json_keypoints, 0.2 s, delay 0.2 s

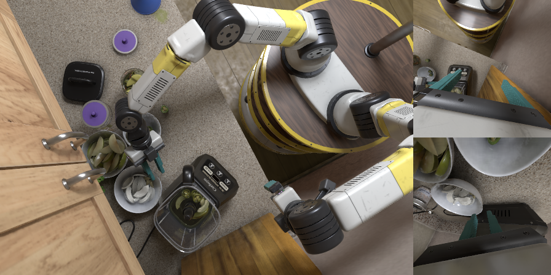R 738 -108 105, 23 64 -73, -95 -2 -31, 28. L 495 155 409, 0 0 -100, 0 100 0, 110. Camera 576 -65 1331, -3 -3 -100, -80 60 1
{"right": {"points": [711.4, -184.7, 192.9, 761.3, -107.4, 112.3, 715.6, -108.3, 97.5]}, "left": {"points": [494.9, 154.7, 528.7, 494.7, 219.7, 408.7, 494.7, 89.7, 408.7]}}

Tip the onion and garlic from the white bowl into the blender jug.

{"right": {"points": [712.1, -183.7, 188.7, 762.0, -106.4, 108.0, 716.4, -107.3, 93.2]}, "left": {"points": [494.9, 154.7, 528.7, 494.8, 219.7, 408.7, 494.8, 89.7, 408.7]}}
